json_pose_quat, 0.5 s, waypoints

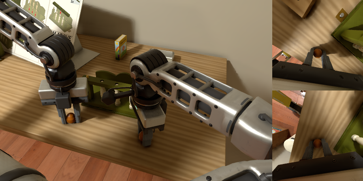R 371 -154 14, 0 0 -100, 69 72 0, 28. L 325 50 13, 0 0 -100, 60 -80 0, 26. Base. Camera 24 -313 471, 68 37 -63, 49 -87 2
{"right": {"position": [0.371, -0.154, 0.014], "rotation": [0.001, -0.372, -0.928, -0.001], "gripper": 0.028}, "left": {"position": [0.325, 0.050, 0.013], "rotation": [0.003, -0.948, -0.317, 0.000], "gripper": 0.026}, "base": [0.000, 0.000, 0.000]}

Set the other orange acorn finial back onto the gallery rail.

{"right": {"position": [0.373, -0.153, 0.042], "rotation": [0.001, -0.314, -0.949, -0.001], "gripper": 0.016}, "left": {"position": [0.327, 0.050, 0.041], "rotation": [0.003, -0.934, -0.358, 0.000], "gripper": 0.001}, "base": [-0.001, 0.000, 0.000]}
